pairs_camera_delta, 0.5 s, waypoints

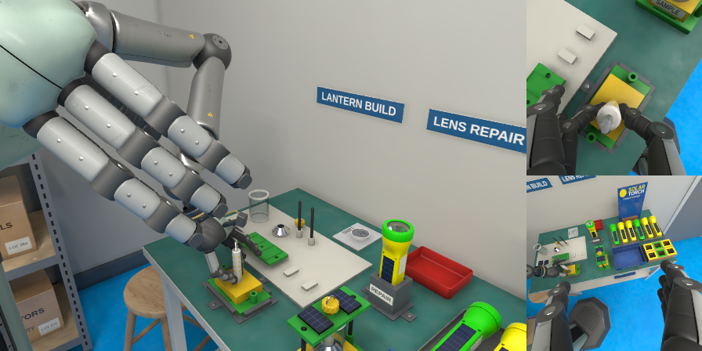R -71 -14 291, 60 51 61, 48 38 -79, 126, tips 0 -75 145, 23 74 147, 0 74 147, -23 74 147. L -62 213 835, 44 86 25, -37 43 -82, 12, tips 0 13 144, 23 -78 145, 0 -17 146, -23 -78 145. Base. Camera 587, -2 -91 -41

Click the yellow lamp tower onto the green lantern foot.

R: position x=+0 y=+0 z=+0 rotation rx=+0.0 ry=+0.0 rz=-0.1 | L: position x=+1 y=+0 z=+0 grip=+20 thumb thumb_x=+0 thumb_y=+14 thumb_z=+1 index index_x=+0 index_y=-20 index_z=-12 middle middle_x=+0 middle_y=-7 middle_z=+0 ring ring_x=+0 ring_y=-16 ring_z=-9 | base forward=+0 left=+0 turn_left=+0.0
